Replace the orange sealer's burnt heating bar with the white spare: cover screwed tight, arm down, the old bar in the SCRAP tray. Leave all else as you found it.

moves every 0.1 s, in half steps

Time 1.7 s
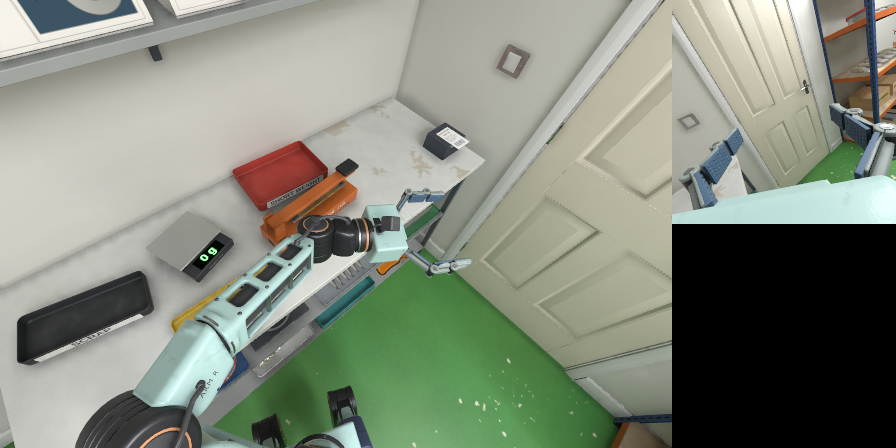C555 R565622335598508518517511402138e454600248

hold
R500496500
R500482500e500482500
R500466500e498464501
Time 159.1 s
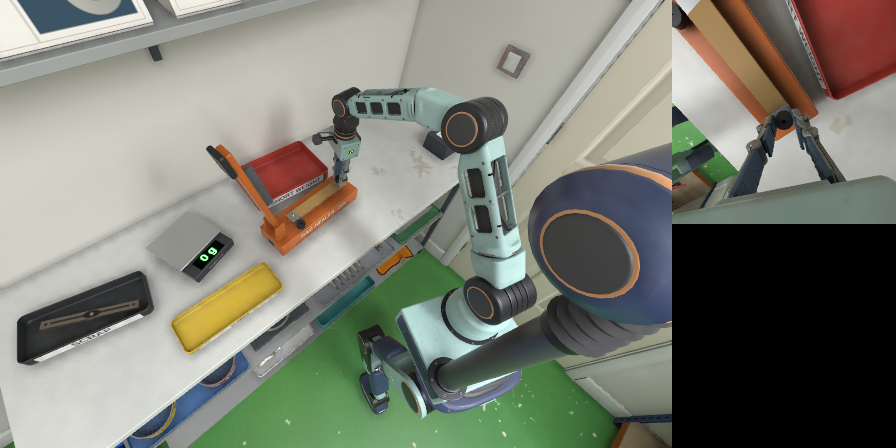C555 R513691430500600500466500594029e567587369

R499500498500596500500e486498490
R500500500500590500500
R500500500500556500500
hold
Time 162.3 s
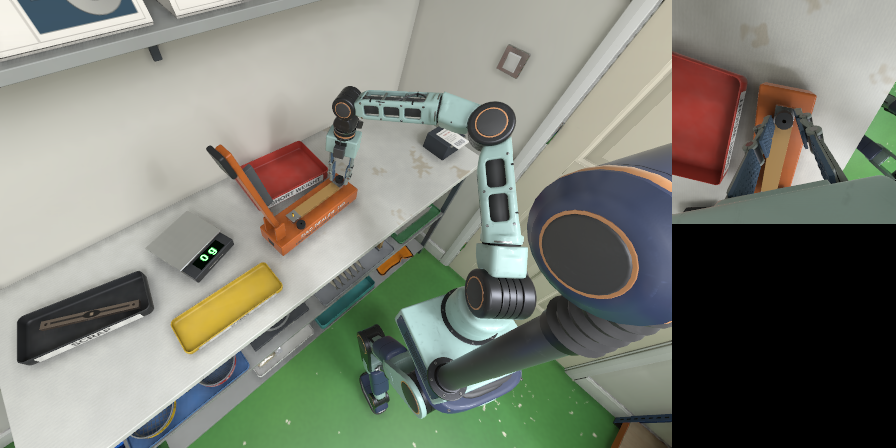C555 R512691430500600500598500479037e589603389

R501502502500392500500
R500500500502398499500
R500500500501438497500
hold
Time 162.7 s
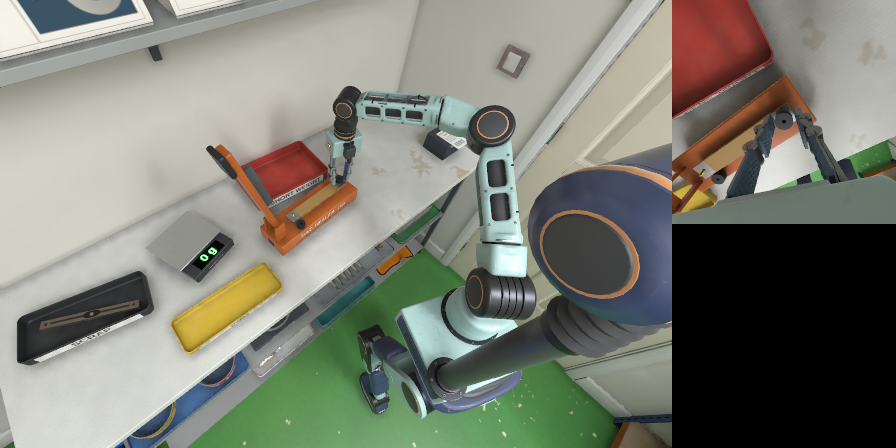C555 R513691430500600500590500543037e591607392

R500500500500496500500
hold
R500500500
R498502501498504501488
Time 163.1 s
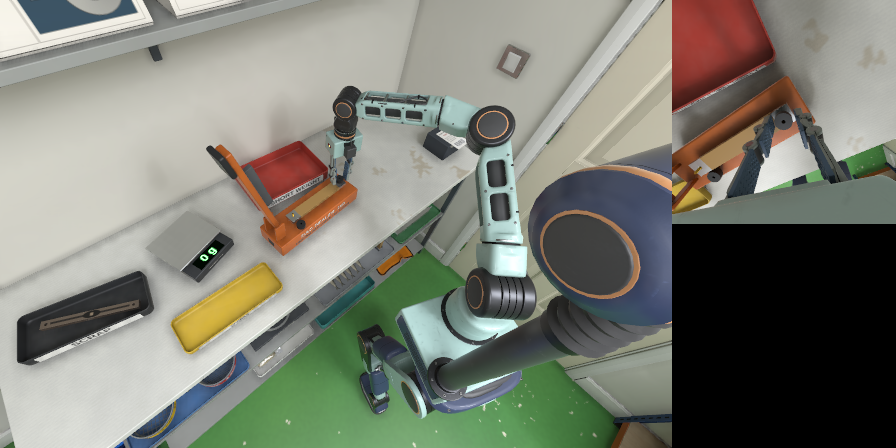C555 R513691430500600500588500547037e591607392

R500500500498512501500e501504504
R500500500500528500500
R500500500500562500500
R500500500500592500500
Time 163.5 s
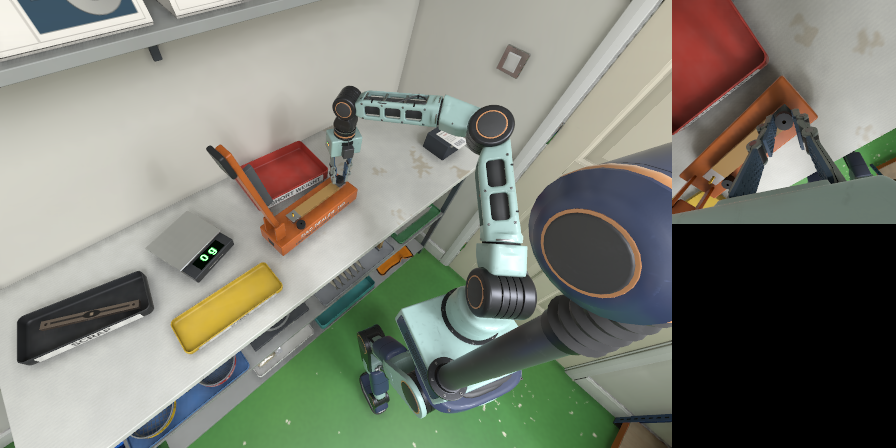C555 R513691430500600500597500523029e590606391

R500500500500606500500e488478485
R500500500500610500500
R499500498500608500500
R499502498501610502500e486478484
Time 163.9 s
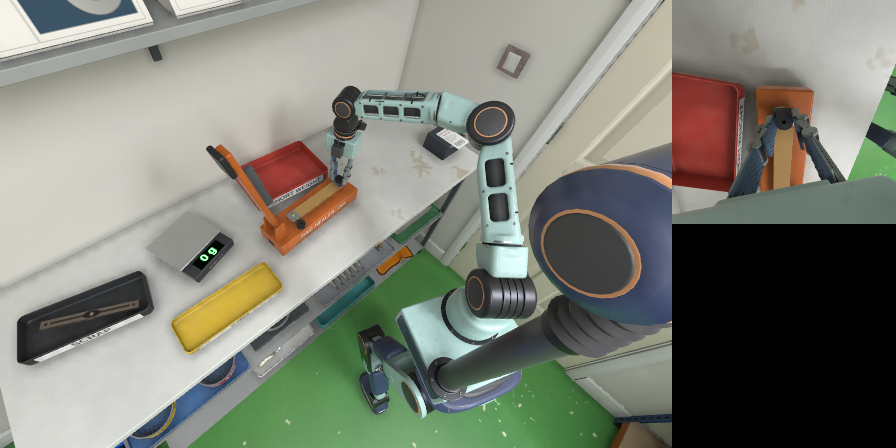C555 R513691430500600500589500455029e587601388

R497502499501610502500
R497502499500608500500
R498502501498610501500
R498502501499608503500e484484485
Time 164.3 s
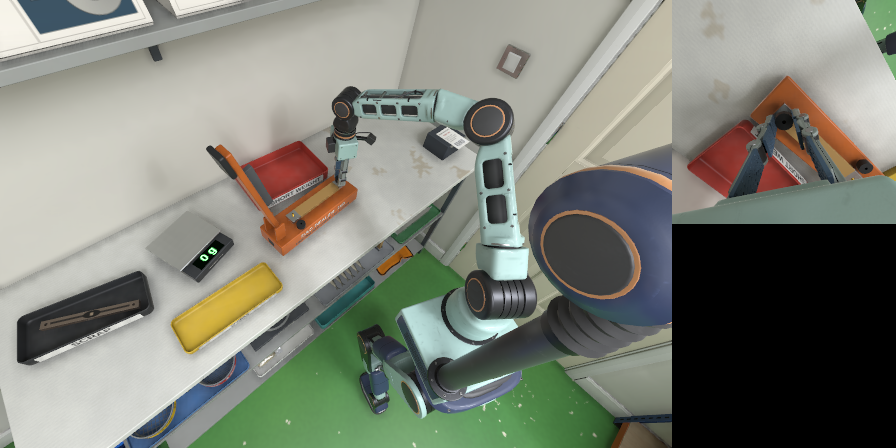C555 R513691430500600500516500401029e583596384

R498502501500608500500
R498502501500610500500
R498502501500608500500
R498502501501612502500e482486485
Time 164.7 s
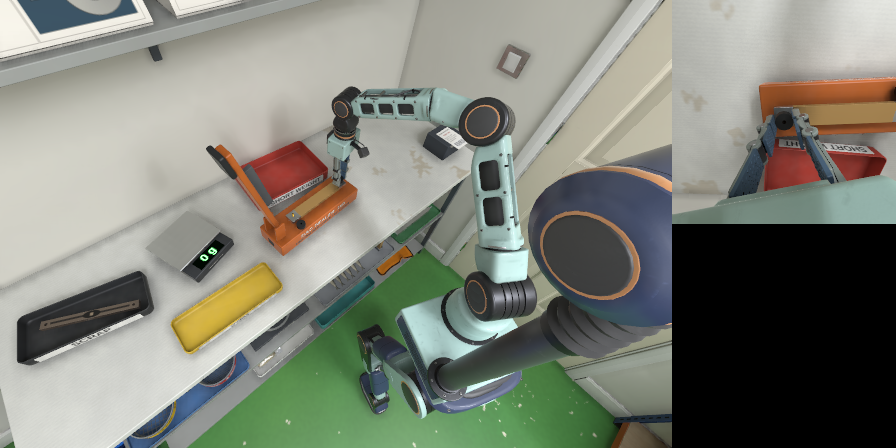C555 R513691430500600500439500421029e579593379

R498502501501610502500
R498502501500608500500
R499502503500610500500
R499502503500608500500
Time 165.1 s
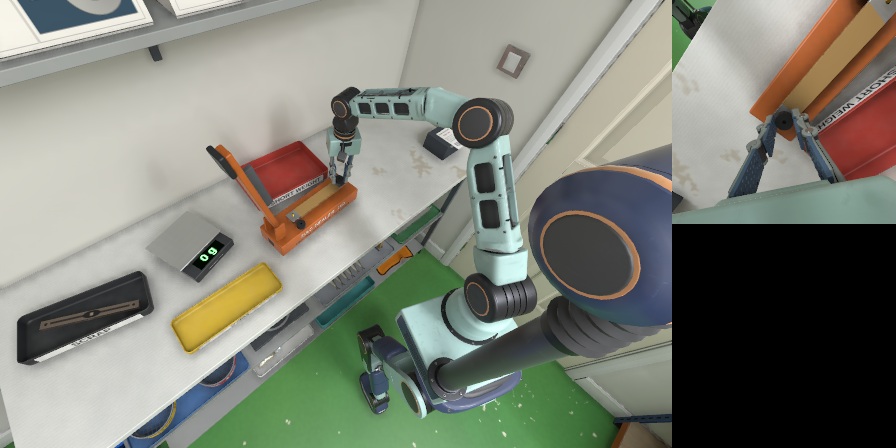C555 R513691430500600500400500491029e574590375

R499502503500608500500e482492485
R501502502501610502500
R501502502501610502500
R501502502500610500500
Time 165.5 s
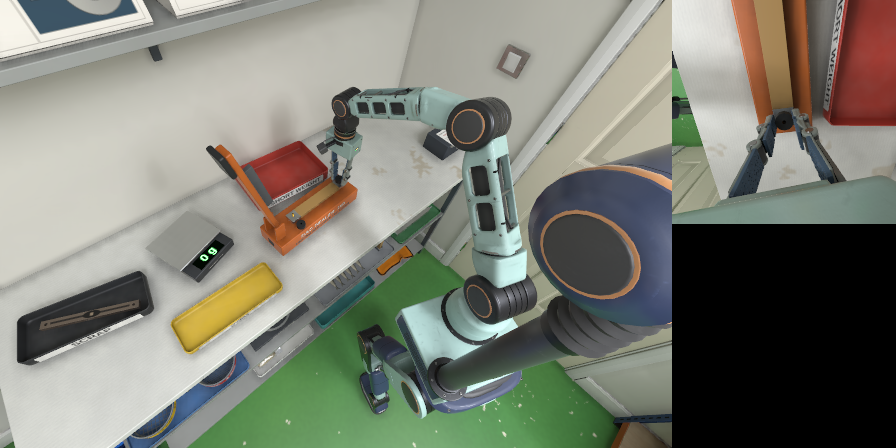C555 R512691430500600499419500559029e570588372

R500502500500610500500
R500502500500610500500e480496486
R502504499499608498500
R502504499499602498500
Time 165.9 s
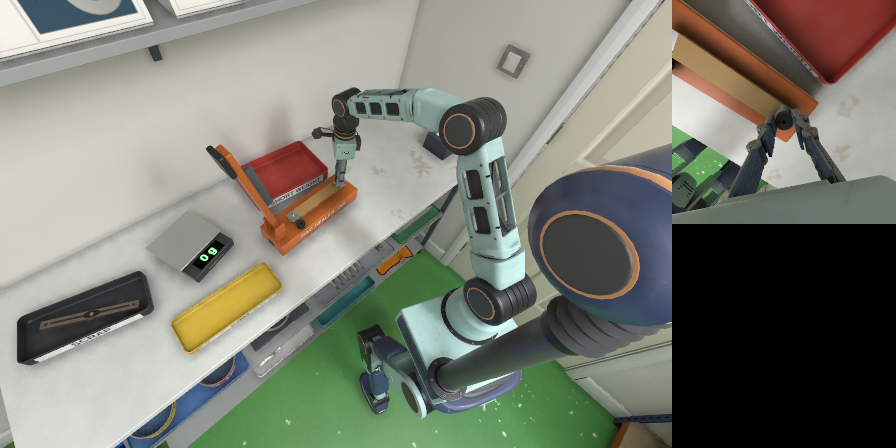C555 R512691430500600500499500600029e566587368

R502504499500564500500
R502502499500524500500
hold
hold
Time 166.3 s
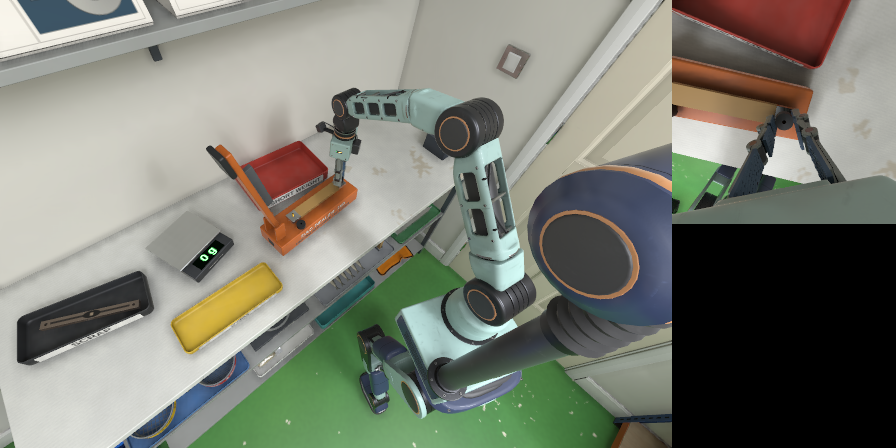C555 R512691430500600500528500596029e564586367

R502502499499486498510
R502502499499470498508
R498502501500438500500
R498500501500408500500
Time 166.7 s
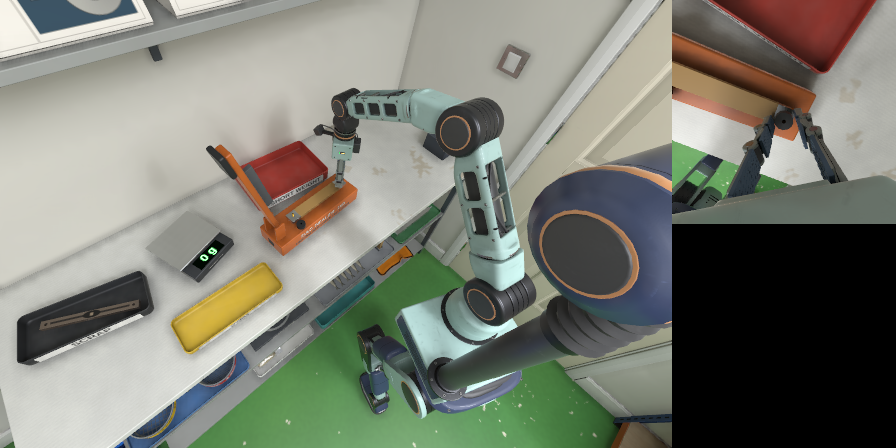C555 R513691430500600500503500600037e565587368

R500500500500394500500e526504520
R500500500500392500500
R500500500500392500500
R500500500500390500500
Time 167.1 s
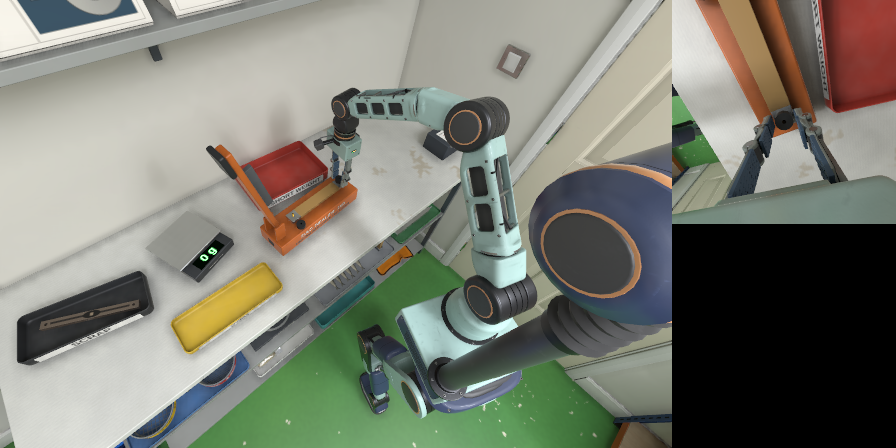C555 R513692430500600500437500578037e570588372

R500498500500392500500
R500500500500392500500e526510518
R500500500502392499500
R501500502502392499500
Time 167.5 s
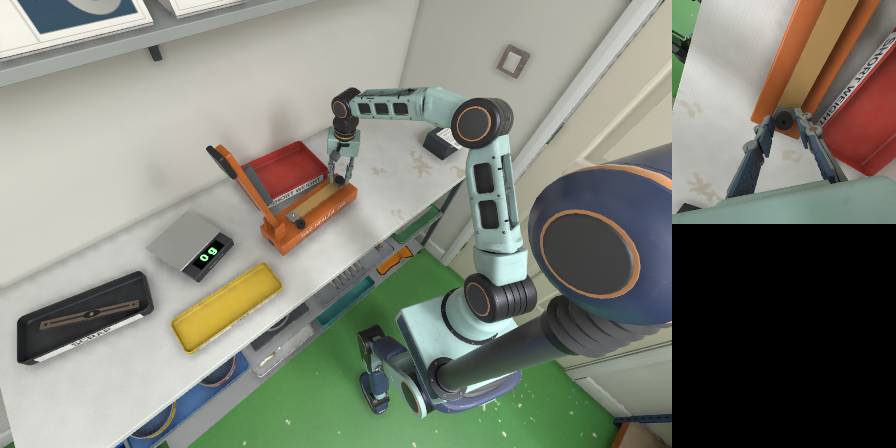C555 R513691430500600500400500496037e575590375

R500500500500390500500
R500502500499392498500e523518524
R500500500499392498500
R500500500500392500500
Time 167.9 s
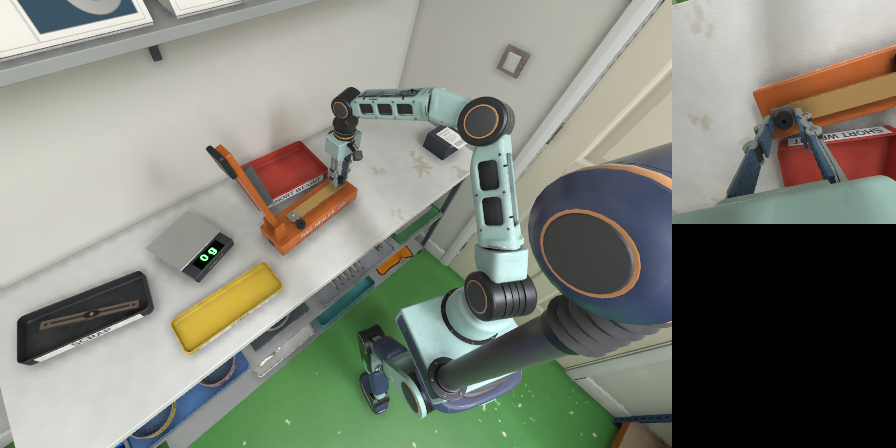C555 R513691430500600500428500431037e579593380

R500500500500392500500
R500500500500392500500
R500500500500394500500e522520520
R500500500502390499500
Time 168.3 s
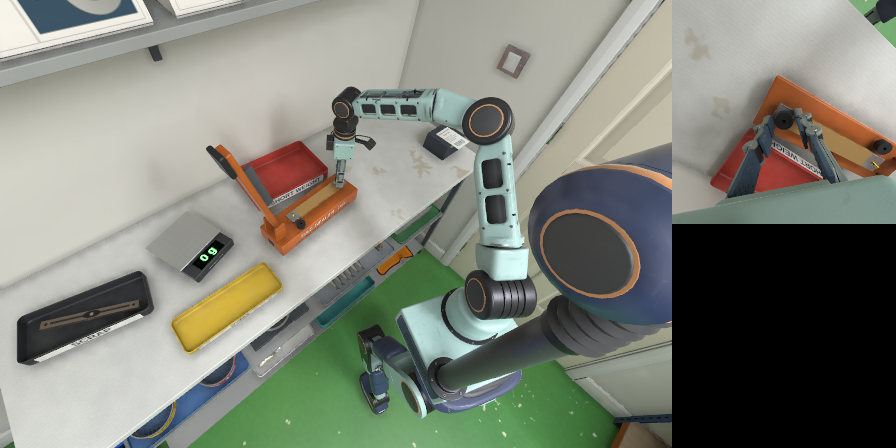C555 R513691430500600500501500400037e584596384

R501500502502390499500
R500500500499392498500e517524519
R500500500499392498500
R500502500500392500500
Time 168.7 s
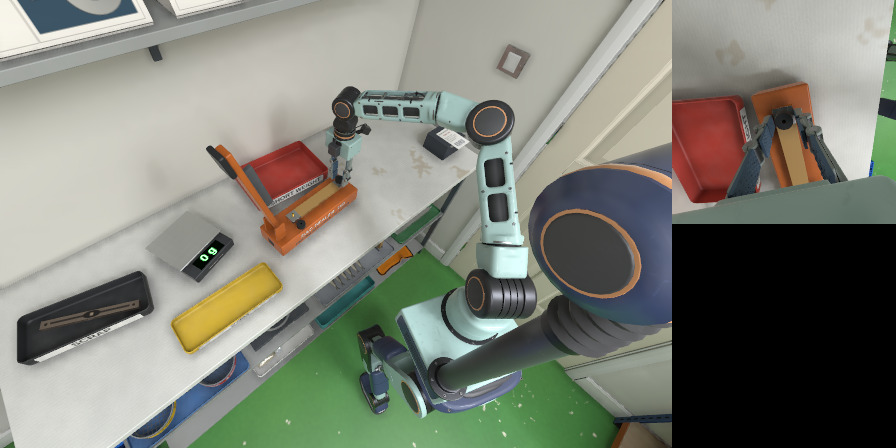C555 R513691430500600500581499441037e587601388

R500500500500392500500e517526517
R500500500502392499500
R500500500502392499500
R500500500500398500500
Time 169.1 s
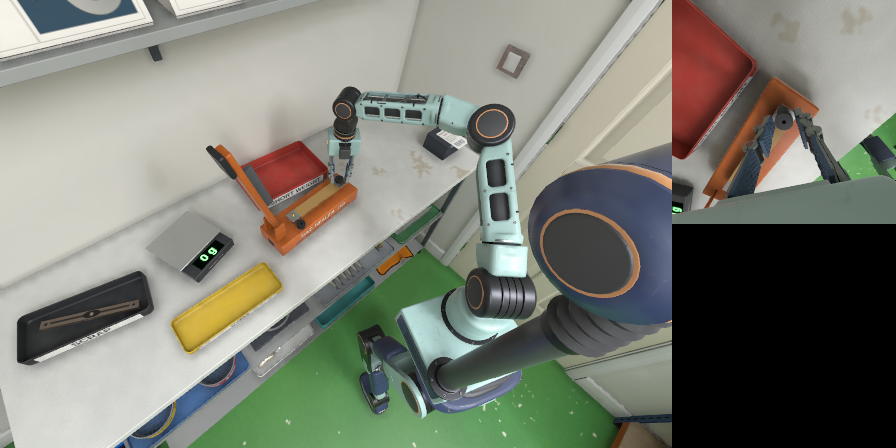C555 R513691430500600500600500509037e590606391

R501500502500436500500e508520512
hold
hold
hold
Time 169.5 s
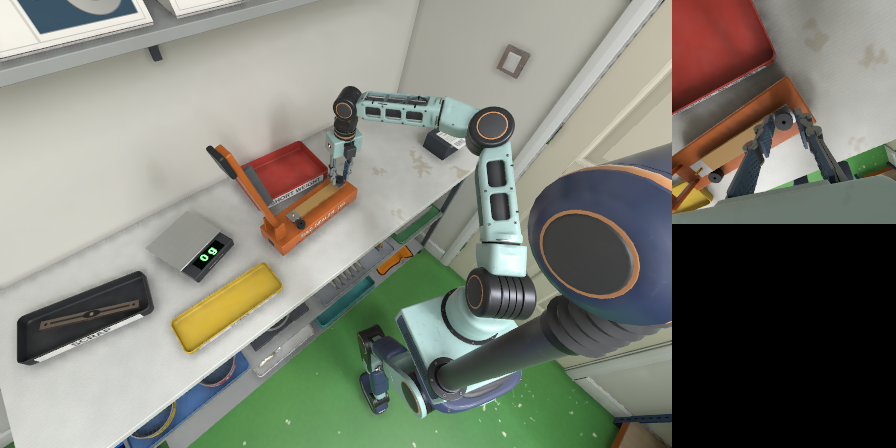C555 R513691430500600500589500546037e592609393

R500502500500512500488
R499502498500528500500
R499500498500562500500
R500498500500592500500
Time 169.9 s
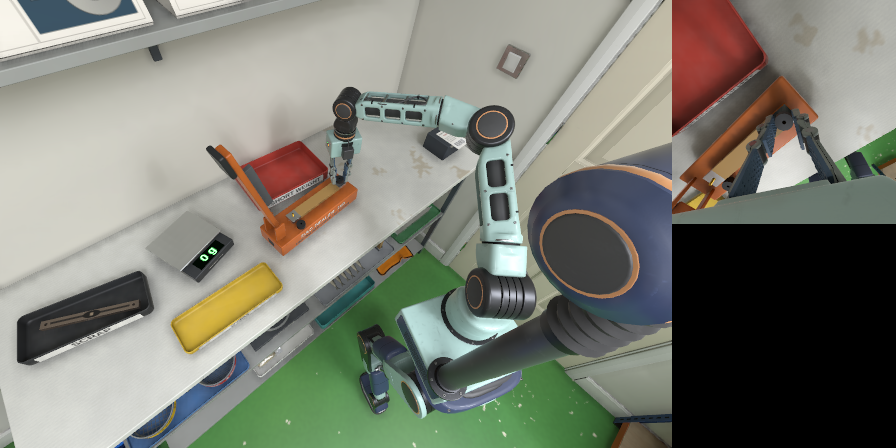C555 R513692430500600500595500531029e591607391

R500500500498604501500e487480488
R500500500498608501500
R499500498500610500500
R499500498500610500500e486478484
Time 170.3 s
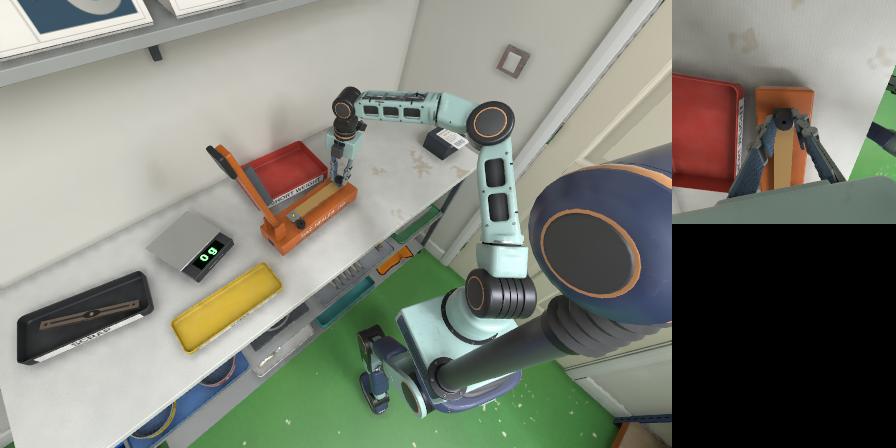C555 R513692430500600500584500445029e587601388

R497500499500608500500
R497500499501610502500
R498500501501610502500
R498500501500608500500e484484485
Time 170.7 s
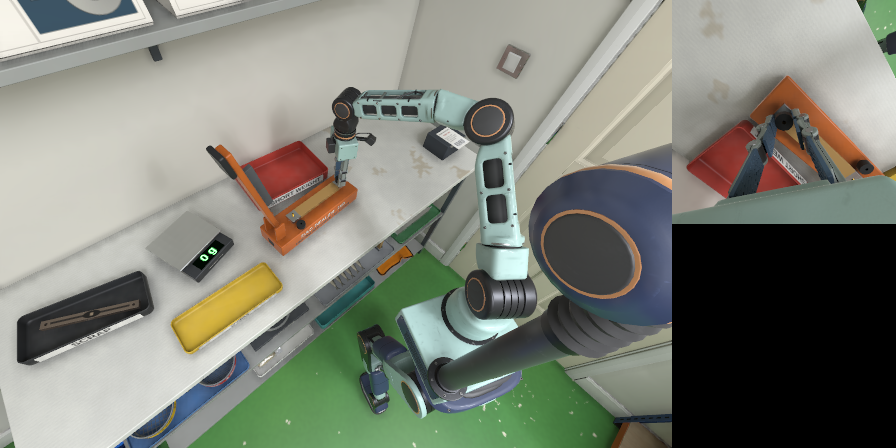C555 R513692430500600500517500401029e584597384

R498500501500610500500
R498500501501608502500
R498500501501608502500
R498500501501610502500
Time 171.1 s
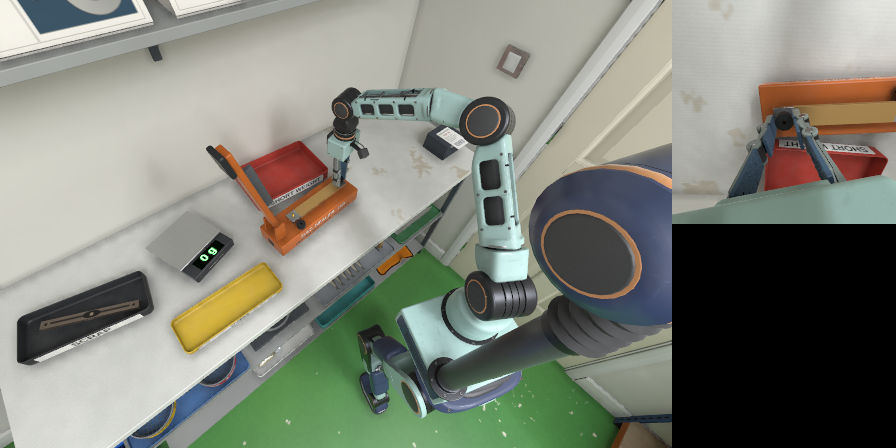C555 R513692430500600500439500421029e579593380

R498500501500610500500
R498500501498610501500e482490485
R499500503501608502500
R499500503501608502500
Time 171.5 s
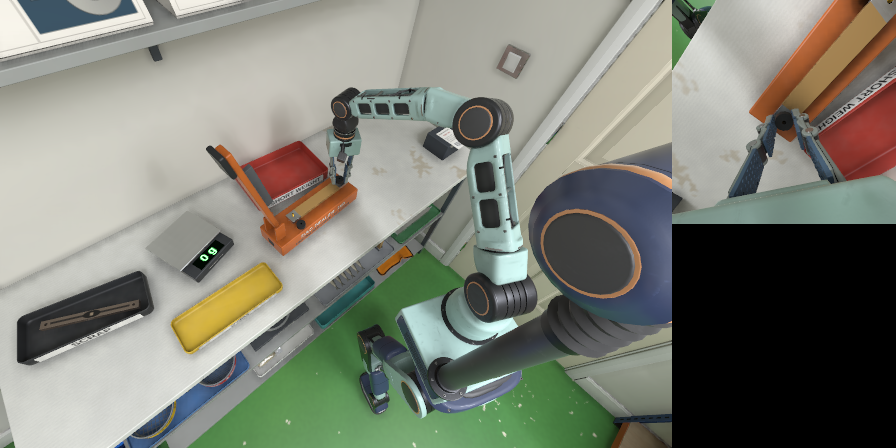C555 R513692430500600500400500491029e575590376

R499500503501610502500
R501500502500610500500e482492485
R501502502500610500500
R501502502500608500500
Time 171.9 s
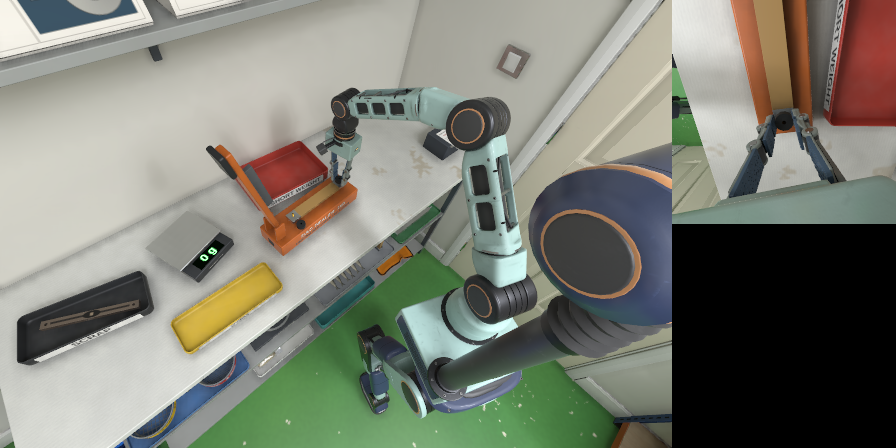C555 R512692430500600499426500567029e570588372

R501502502500610500500
R500502500500610500500
R502502499500610500500
R502502499500602500500e483498487
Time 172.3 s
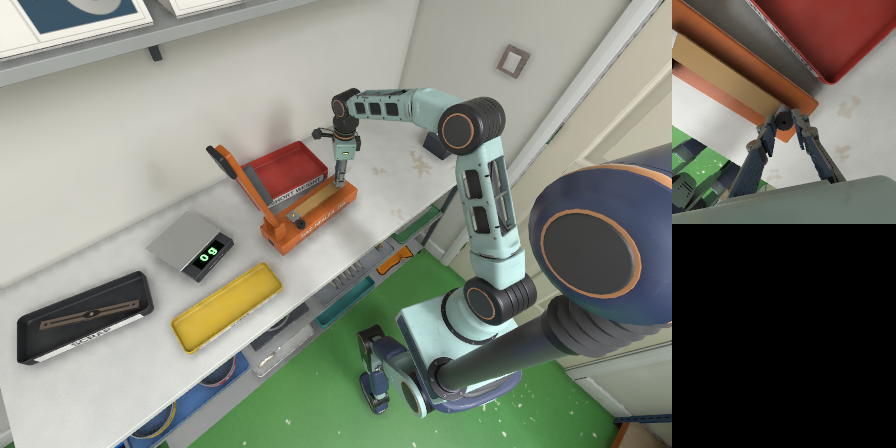C555 R512692430499600500499500600029e565587368

R502502499500564500500
R502502499499522498500
hold
hold
